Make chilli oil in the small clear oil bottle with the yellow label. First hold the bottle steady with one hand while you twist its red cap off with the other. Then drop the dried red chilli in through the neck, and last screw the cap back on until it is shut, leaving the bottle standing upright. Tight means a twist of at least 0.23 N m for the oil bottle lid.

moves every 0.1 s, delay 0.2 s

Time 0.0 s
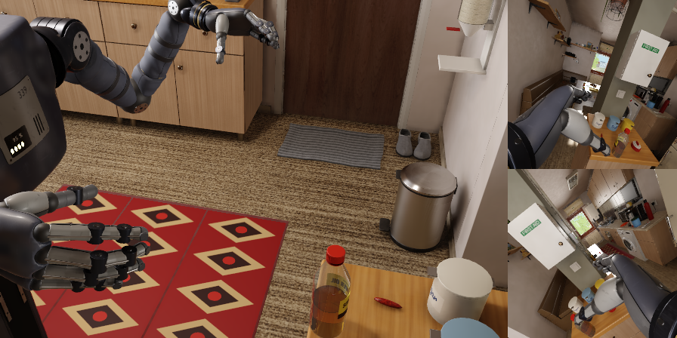C534 R461579354577527558562490422096t515488623i521606624m504606625r487607622l472604602e368636325 L496592503526544414407535490096t515512623i521394624m504394625r487393622l472396602e419648559

hold
R500502500 L500502500
R500509500e500509500 L500508500e500509500
R500517500e500517499 L500516500e501517500
R500523500e500523501 L500523500e499523499
R500525500e499525503 L500526500e497524498
R500524500e499524502 L500524500e498523499
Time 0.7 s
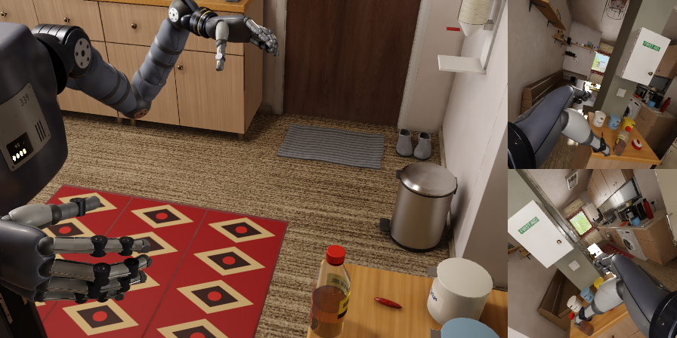C534 R461584354577527558562490422096t515488623i521606624m504606625r487607622l472604602e368640325 L496598503526544414407535490096t515512623i521394624m504394625r487393622l472396602e419652558

R500521500e500521500 L500521500e500521500
R500521500e500521500 L500521500e500521500
R500521500e500521500 L500521500e500521500
R500519500e501519499 L500519500e501519501
R500512500e502513495 L500513500e504515504
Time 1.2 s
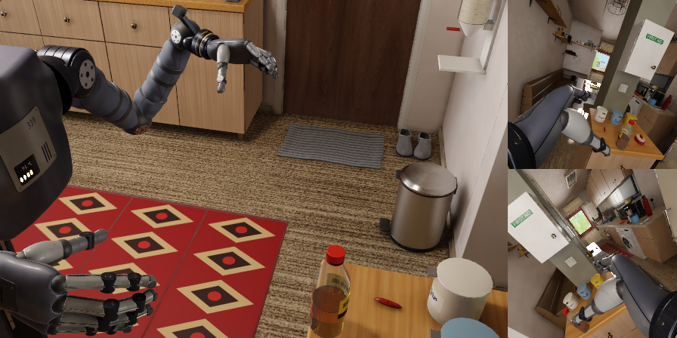C534 R461597354577527558562490422096t515488623i521606624m504606625r487607622l472604602e367653326 L496611503526543414407535490096t515512623i521394624m504394625r487393622l472396602e418665558

R500505500
hold
hold
hold
hold
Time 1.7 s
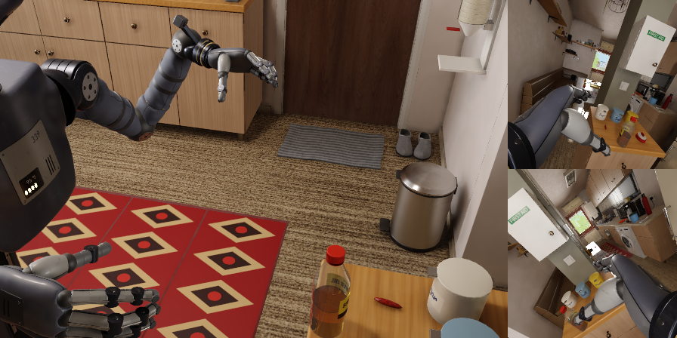C534 R462601354577527558562490422096t515488623i521606624m504606625r487607622l472604602e368658325 L496615503526544414407535490096t515512623i521394624m504394625r487393622l472396602e419670559

hold
Rr500498500
Ri501500500m501500500r500475500l501490505
Ri502500500m502500500r501445484l504460505
Ri502500500r502442458l507438483
Rr502464448l506450456
Rr501489468l503478457
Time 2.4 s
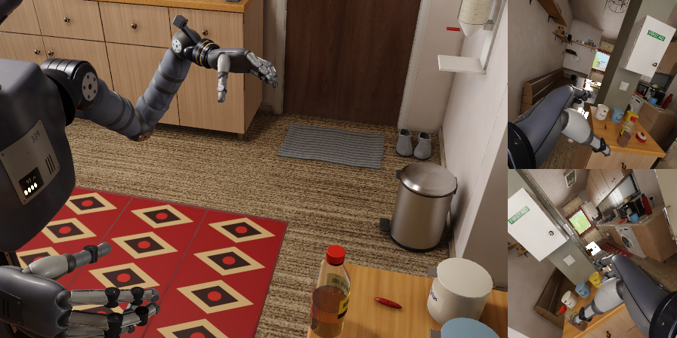C534 R461601354577527558562490422096t515488623i523605624m505606625r488562613l475574609e368658325 L496615503526544414407535490096t515512623i521394624m504394625r487393622l472396602e419671559

Rl500499478
Rr501500498l500501494
R500500500501500500500t500505501i500492501m500495500r500501495l500501496 L500501499t500496501i500504501m500505500r500505500l500503502
R501501501504498500500t500512501i500485501m500488500 L503504495499501501500t500494502i500503501m500502500
R503501501508496500500t500513501i501486500m500488500r500500497 L507509488498502502500t500479504i500511503m500507500
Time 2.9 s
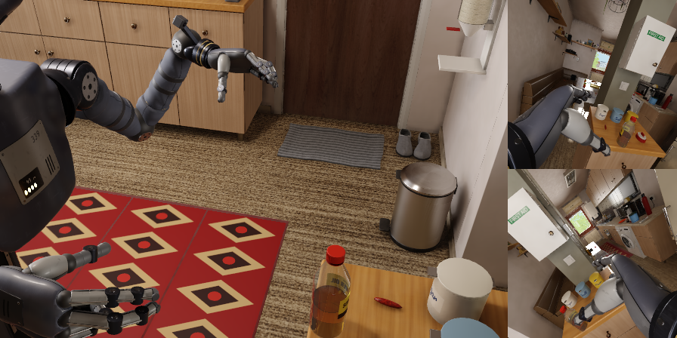C534 R461601354577527558562490422096t515488623i523605624m506606625r490540570l479539563e368658325 L496615503526544414407535490096t515512623i521395624m504394625r487393622l472396602e419671559

R506502501514494501500t500513500i501489500m500488500 L513516479497503503500t500499500i500501500m500502500
R509504502520491502500t500512500i500488500m500488500 L519522471496505504500
R511505503524489502500t500513500i500494500m500488500 L524528464495506505500
R512506504528487501500t500505500i500495500m501490500 L526531460494506506500
R512506505529487501500t500504500i500497500m501495500 L527533457493507507500
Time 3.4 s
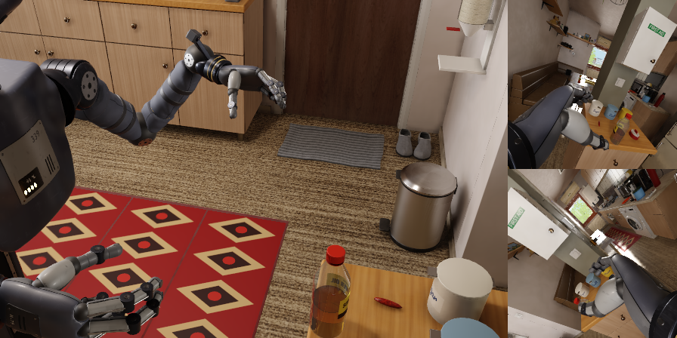C534 R464602356569511571571510430061t515508624i524582625m506586625r490540566l478539560e370662327 L502623492518540410405530494091t515505625i521399625m504399625r488398622l472399604e421672556

R512506506529487502500t500499500i500499500m500499500 L527533457493507507500e519514470
R512506506529486502500t500508499i500496499m500497499r500500499l501500499 L527533457494507506500
R512506506530486502500t500502500i500499500m500499500r500501500l501500500 L527533457494507506500
R512506507529487502500t500507500i500496500m500496500r500500499l500500499e517521526 L527533457493506506500
R512505508529487502500t500498500i500501500m500501500r500500501l500500501 L527534457493506507500
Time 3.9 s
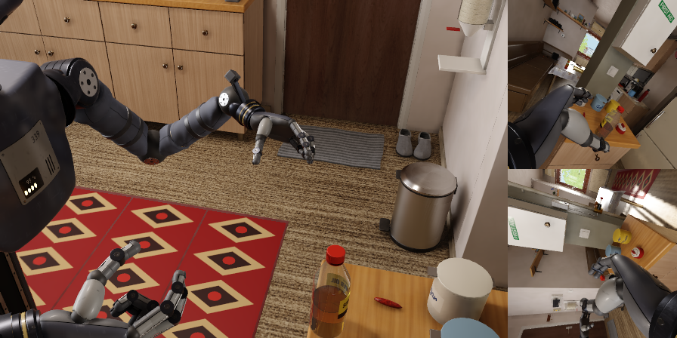C534 R470603359549470581584542465047t515516624i524578625m506578625r490540566l479539559e377672337 L516640469501530405402518505094t515507624i521398625m504399625r487398622l472399604e431679542

R512506509529487502500t500498500i500501500m500501500 L527533457494507507500
R512506509529487502500 L527533457494507506500
R512506509529487502500 L527533457494506506500
R511505509529487502500l500500499 L526532458494506506500
R511505509529487503500 L523528463494505506500
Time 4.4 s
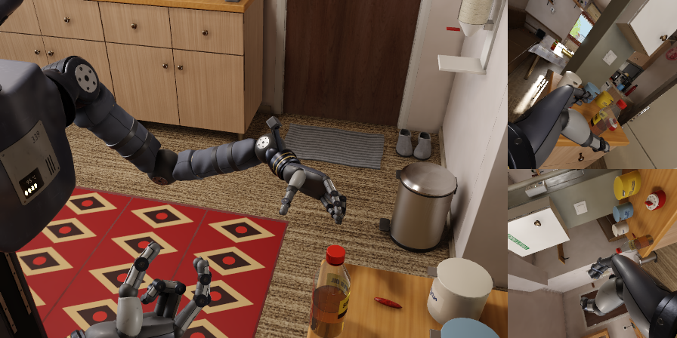C534 R476605363533430563585551513048t515515624i524578625m506578625r490540566l479539560e386682351 L530658445485517403402507517094t515507624i521398625m504399625r487398622l472399604e441682523

R511505510529487504500 L519523470495504505500
R510504511528487506500 L513516479497503503500e515489483
R510504512527487508500e497505515 L507510488499502502500e510491494
R509503512526487511500e493504507 L503504496e504496499
R508503511526487512500e491503500
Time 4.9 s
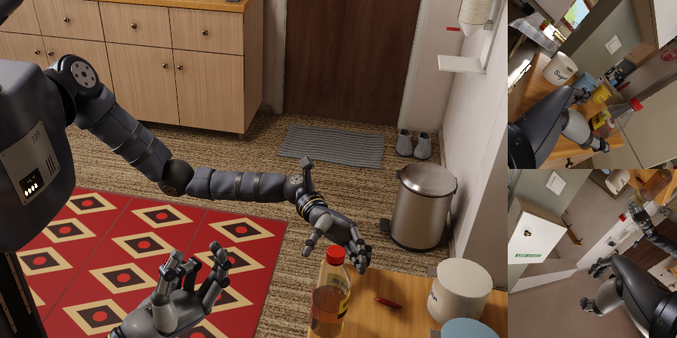C534 R482607366528407525572538558048t515515624i524578625m506578625r490540566l479539559e392689368 L539670429475507403403500525094t515507624i521398625m504399625r487398622l472399604e451677505

R508503510527487512500e490501496 L500499500
R510504510526487513500e493501498
R510504511526487513500e496501500
R509503511526487513500e497500498
R508502510526486513500
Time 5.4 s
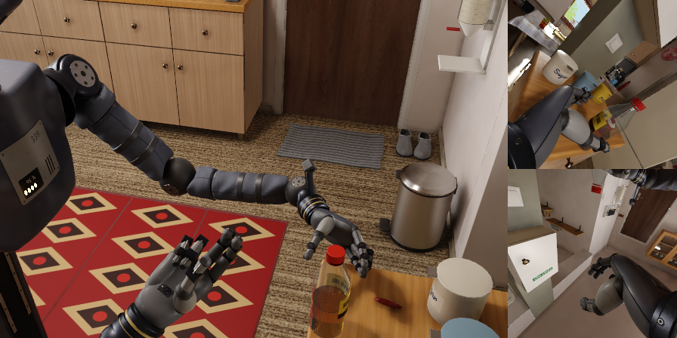C534 R488609371548413488548514587048t515515624i524578625m506578625r490540566l479539559e387690369 L540670428475507404403500525094t515507624i521398625m504399625r487398622l472399604e453676504

R508501510526486513500
R509501509526487513500
R509501509526487513500
R510502508527487513500
R510501508527487513500
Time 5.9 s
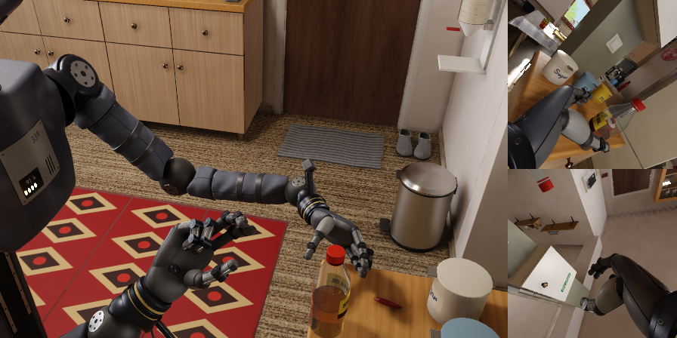C534 R494611375572440465526476594048t515515624i524578625m506578625r490540566l479539559e386688363 L540670428475507404403500525094t515507624i521398625m504399625r487398622l472399604e453676505

R510501509526489514500
R511501510525492515500
R512502510525496518500
R513503511525498520500
R514504512524499521500
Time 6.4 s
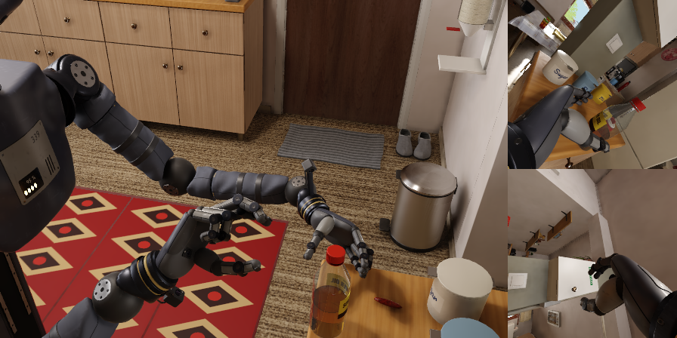C534 R501613380590481461520438576048t515515624i524578625m506578625r490540566l479539559e391678347 L540670428475507403403500525094t515507624i521398625m504399625r487398622l472399604e453676505

R515505512523500522500
R515504511523500523500
R515504511523500523500
R516504511523500523500
R516504511524500522500
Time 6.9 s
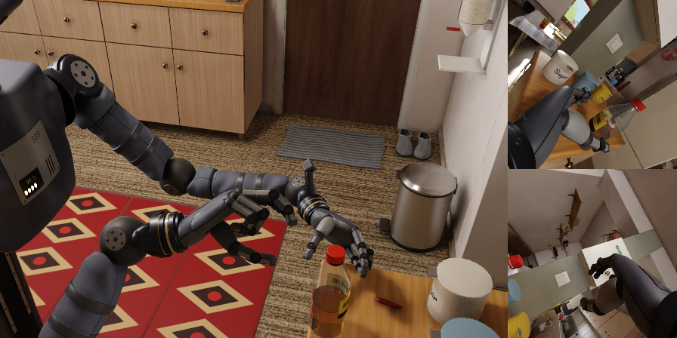C534 R509617386587535465548424544048t515515624i524578625m506578625r490540566l479539559e409668345 L540670428475507403403500525094t515507624i521398625m504399625r487398622l472399604e453676505

R516505511523502522500
R516506511522504521500
R517506512520508519500e530484527
R517508513518513518500e529475519
R518509514514520516500e528466511
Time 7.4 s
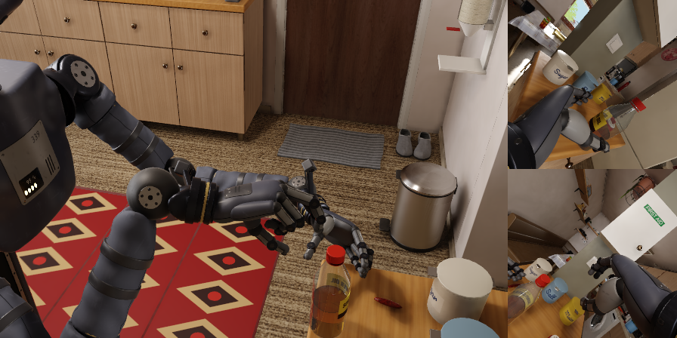C534 R517622393563577487578438511048t515515624i524578625m506578625r490540566l479539559e428661357 L540670428475507403403500525094t515507624i521398625m504399625r487398622l472399604e453676505

R518509514511524515500e528460512
R518509514510526515500e527457516
R518509515510527515500e526454522
R519509515510528514500e523456529
R519509514509527514500e519462538
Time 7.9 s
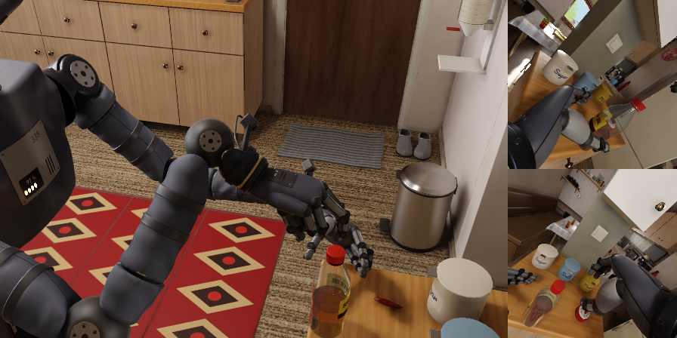C534 R525628401532594490587466464048t515515624i524578625m506578625r490540566l479539559e443642366 L540670428475507403403500525094t515507624i521398625m504399625r487398622l472399604e453676505

R517510513509525513500e515464540
R515510512508522512500e511461537
R511507508506518509500e506466530
R507504504504513506500e503475524
R504503502502506504500e501485514
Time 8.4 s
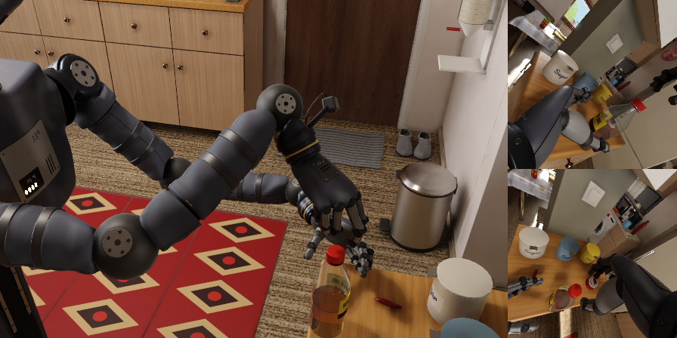C534 R534633409505600497565495424048t515515624i524578625m506578625r490540566l479539559e453620385 L540670428475507403403500525094t515507624i521398625m504399625r487398622l472399604e453676505

R502501500501502501500e501493505
Re499499500
hold
hold
hold
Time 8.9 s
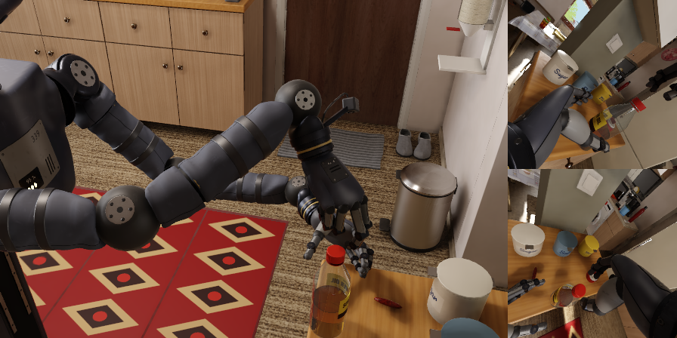C534 R535634409500600500558500419048t515515624i524578625m506578625r490540566l479539559e454613392 L540670428475507404403500525094t515507624i521398625m504399625r487398622l472399604e453676504

L499500496
L497500490
L495501481
L493501475
L492502469
L491502466t500495500i500505500m500504500r500504500l500503502
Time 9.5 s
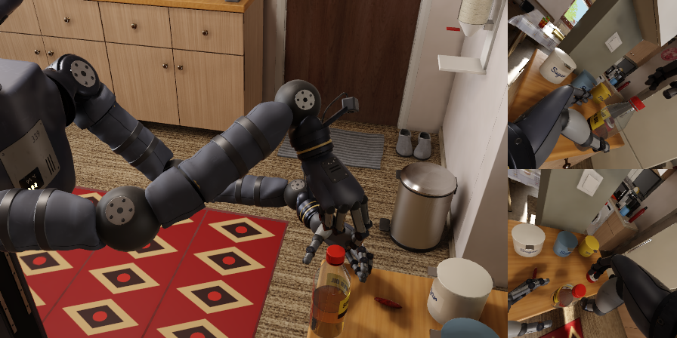C534 R535634409500600500558500419048t515515624i524578625m506578625r490540566l479539559e454613392 L539671424475507403403500525094t515507624i521398625m504399625r487398622l472399604e452676502

L492501468t500494500i500506500m500505500r500505500
L493500473t500494500i500505500m500505500r500505500l500503502
R500501501 L495501480t500495500i500505500m500505500r500505500
R500502501e500497498 L496501486t500494500i500505500m500505500r500505500l501503501e498500495
R500505500e500499496 L497500491t500494500i500505500m500505500r500505500l500505502
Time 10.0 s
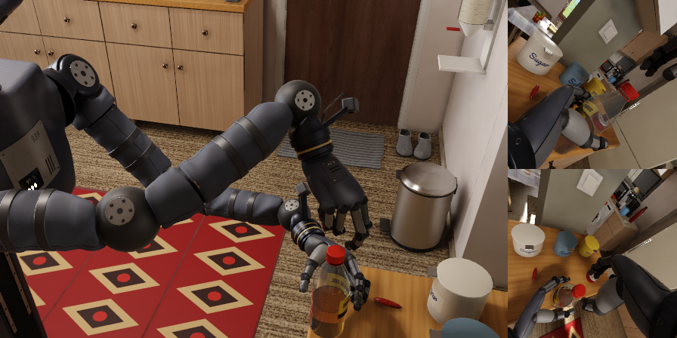C534 R535634409500600500558500419048t515515624i524578625m506578625r490540566l479539559e454613392 L534671407475507404403500525082t515501624i521405625m504404625r488403622l472402606e451677493

R500508499e500502496 L499500495t500494500i500505500m500505500r500505500l500506502
R499510500e501503496 Lt500495500i500505500m500505500r500505500l500499500
R499510500e501501495 Lt499500500i500505500m500505500r500505500
R500507501e500500497 Lt499501500i500505500m500505500r500505500
R500504500e501499498 Li500505500m500505500r500505500
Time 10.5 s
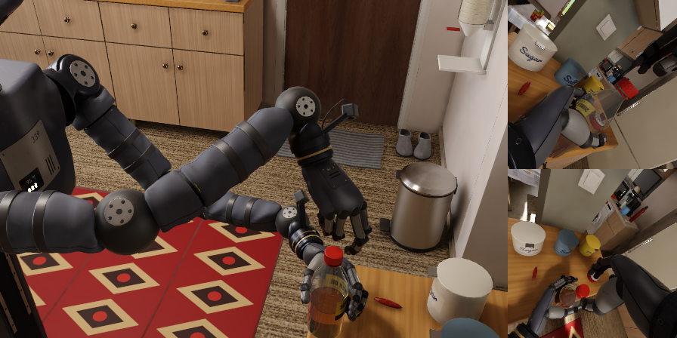C534 R535638409500600500558500419048t515515624i524578625m506578625r490540566l479539559e454613390 L533671403475507404403500525067t516494624i521413625m504412625r488411621l473411609e451676491

Li500505500m500505500r500505500
Li500505500m500505500r500505500
Li500505500m500505500r500505500
Li500505500m500505500r500505500
Li500505500m500505500r500505500
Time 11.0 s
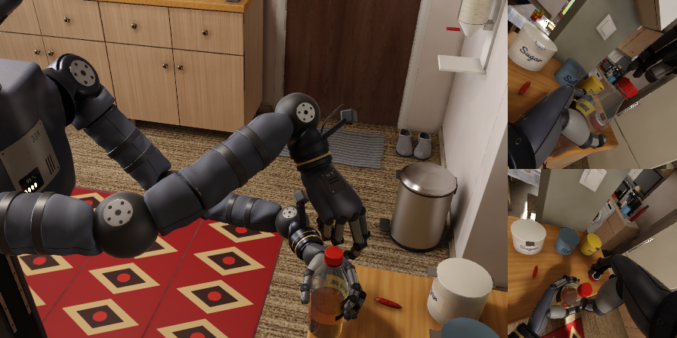C534 R535640410500600500558500419048t515515624i524578625m506578625r490540566l479539559e454613389 L533672403475507403403500525060t515495624i521421625m504420625r488419621l473408608e451676491

Li500505500m500505500r500505500
Li500505500m500505500r500505500
Li500499500m500505500r500505500
Lm500505500r500499500
Lm500505500
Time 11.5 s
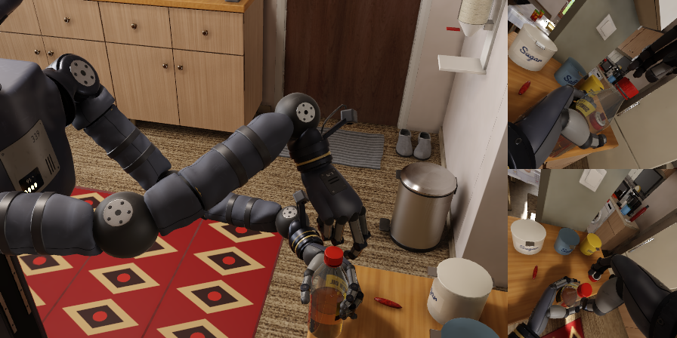C534 R535640409500600500558500419048t515515624i524578625m506578625r490540566l479539559e454613389 L533672403475507404403500525053t515495624i521428625m504428625r488426622l473408608e451676491

Lm500505500
Lm500502500
Lt501483500i500507499m500503499r500502500l499501500
Lt502469497i500514497m500506497r500503499l499502501
Lt503461492i499519495m500510495r500505499l500503501
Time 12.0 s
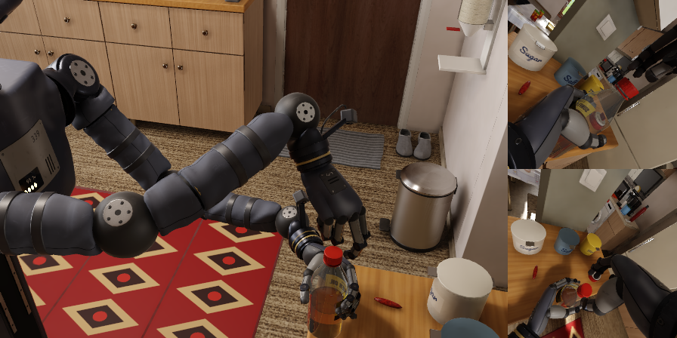C534 R535640410500600500558500419048t515515624i524578625m506578625r490540566l479539559e454613389 L533672403475507404403500525051t515496624i521426625m504434626r488425622l473408608e451676491

Lt501468493m500512495r500506499
R500501500 Ll500502501
R500507500 L500500500t500474495r500506499
R500514499t500504500i500496500m500496500e500501495 Le500501500
R500517498500500501500t500505500i500495500m500495500e500499493
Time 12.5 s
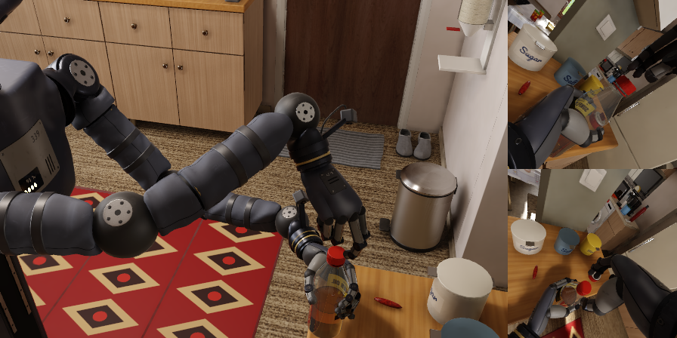C534 R535640410500600500558500419048t515515624i524578625m506578625r490540566l479539559e454613389 L533671403475507403403500525035t516482623i520430624m504435625r487428621l473411609e451676491

R500514498t500505500m500495500e500500495
R500509499t500504500i500496500m500495500e501500498
Rt500504500i500496500m500495500 Lt499474495r501506499l501500500
Rt500504500i500496500m500495500
R500500500t500504500i500496500m500495500
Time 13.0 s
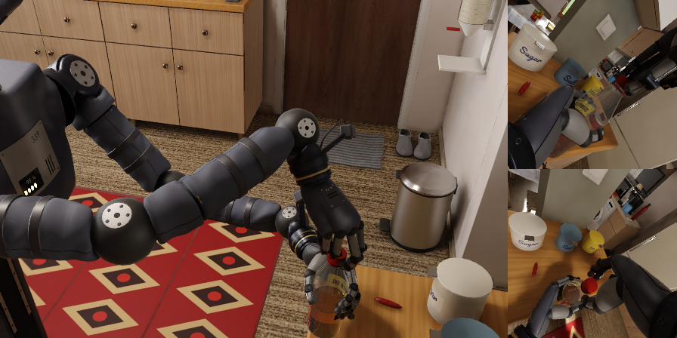C534 R535647409499600500558500419037t515521624i524573625m506572625r490540566l479539559e453614386 L533671403475507403403500525035t516482623i520430624m504435625r487429621l472412609e451677491

Rt500504500i500496500m500499500
Rt500504500i500496500m500501500 Lt498474495
Rt500499500i500495500
Rt500507498i499497499m500495498r500500499
Rt502521494i498491497m499488496r500500497l500500498
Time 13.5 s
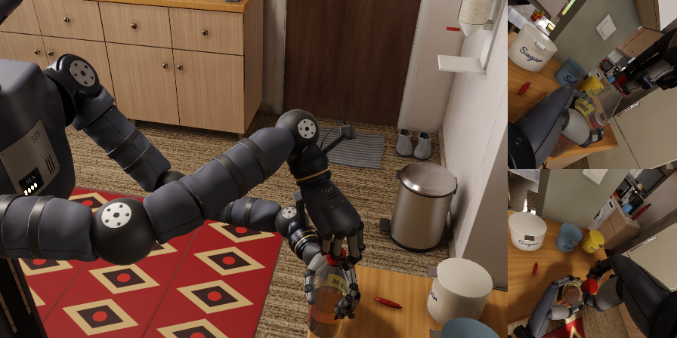C534 R535647409500600500558500419028t515525625i524567625m506569626r490540566l479539559e453614386 L533671403475507403403500525035t516482623i520430624m504435625r488429622l473411609e451677491

Rt502527491i498489496m499487495l501500497
R500500500500497500500r500500497
R499499500500491500500t502525491i499488496m500487495r500500497l501501498e499497485
R499499498500481500500t502525491r500500497l501500498
R498500497501472500500t501528489i498486495m500485494r500500497l500500498e494501463
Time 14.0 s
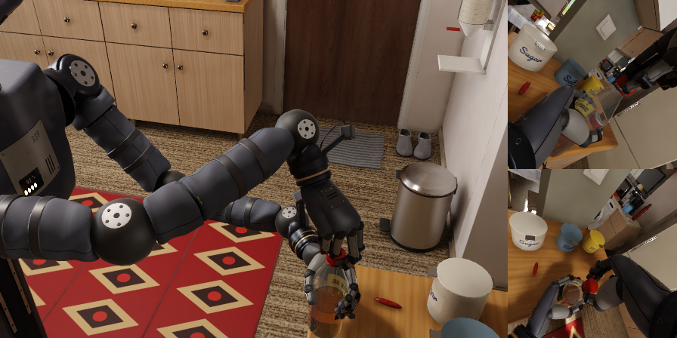C534 R535647409500600500560500420023t516528624i523565625m506567625r490540563l479539557e453614386 L533671403475507403403500525035t515482623i520430624m504435625r488429622l473410609e451677491

R498500496501468500500t500532487i498484495m500484494r500500497l500500498 L499500499500500500500
R499500496500468500500t498533486i498482494l500500498
R500500498500467500500t494533486r500501497l500501498
R501500500500467500500t490533486m500488494l500501498
R501500500501470500500t487532486m500489495
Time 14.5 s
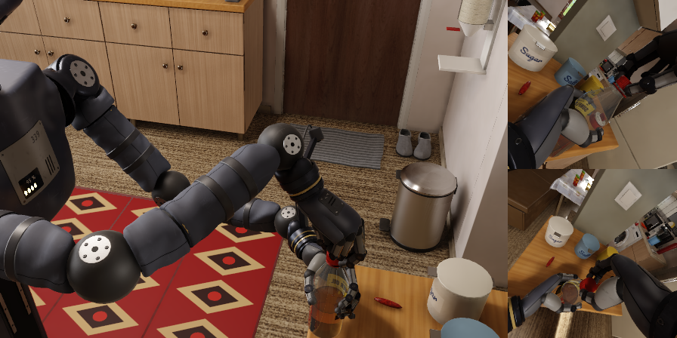C534 R534647408500600500590500456021t525529624i524566625m506563624r490540559l479540553e450615369 L533671403476507403403500524035t515482623i520430624m504435625r488429622l473410609e451677491

R501499500501474500500t484532486i497481493r499501499l500501499 Lt498474495i501514497r500505499l500501500
R501499500500484500500
R501500499500494500500t484532486r500502499
Rt492533486i498482494m500485493
Rt499532487i498484495m499482492
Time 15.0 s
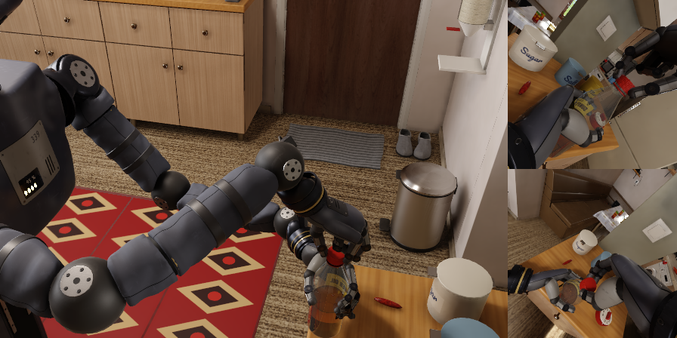C534 R535647408500600500600500503022t519528624i523566625m506565625r490541557l478541551e447618361 L533671402476508403403500524033t515482623i521431624m504436625r488431621l473411609e451677491

R500501497500499500500t503529489i498487496m499483493
R500501498500493500500t505526491i499490497m500485494 Lt496474495r500505499l499499500
R500501499499484501500t505523493i499492498m500487495
R500501500499471501500t504521494i499493498m500488496
R500501501500460501500t503520494m499489496
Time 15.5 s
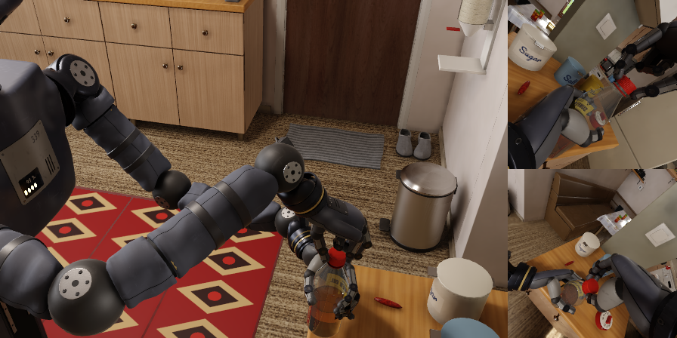C534 R535647408501600500600499509023t509528623i524564624m506567625r490543556l478542551e447619360 L533671402475508404403499525033t516482623i521431624m504436625r488431621l473411609e451676491

R500501500500456501500t502519494i498494498
R500501500500458500500t502518494m499490496
R500500500500468500500t502517495
R500500501500480500500t501513497i499495499m500493498
R500500500500490500500t499505499i500498500m500498500
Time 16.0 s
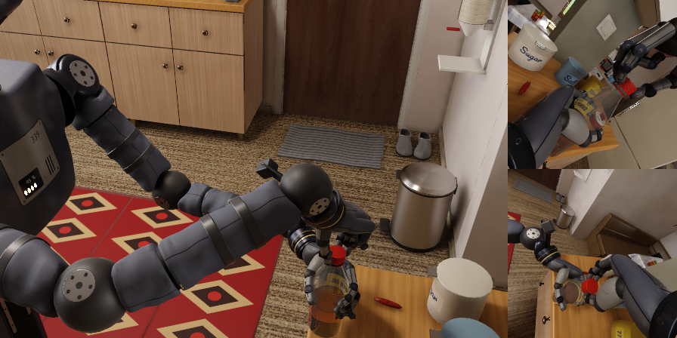C534 R534647409500600500571500570024t513527624i524565625m506567625r490543556l478542551e448619364 L533671403475507403403499525033t514482623i521431624m504436625r488431622l473409609e451677491

Rt499500500i500501500m500501500 Lt498475495i500513498m501509496r500506498
Rt499499500i500502500m500502500
R500501500t499498500i500503500m500504500
Rt499497499i500504500m500505500
Rt500492500i500507500m500506500r500500503l500500503
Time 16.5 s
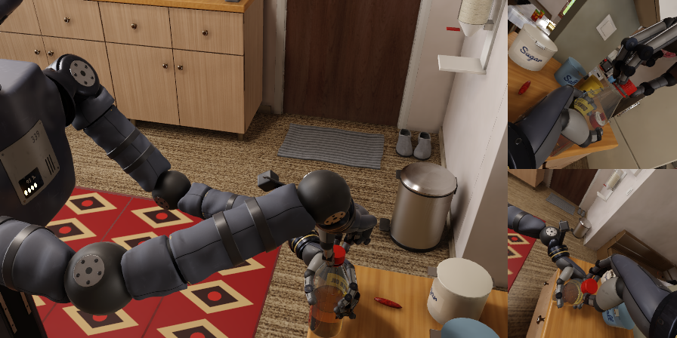C534 R534647409500600500557500582027t514525624i524567625m506568625r490543556l478542551e449618368 L533671403475507403403499525033t514482623i521431624m504436625r487431621l473409609e451677491

Rt501494500r500499504l500499503
Rt502497500i500504500r500498507l501498506
Rm500501500l500499503
Rt501500500r499501503l500500503 Lt500475495m500508497l499501500
Rr500500502l500500502
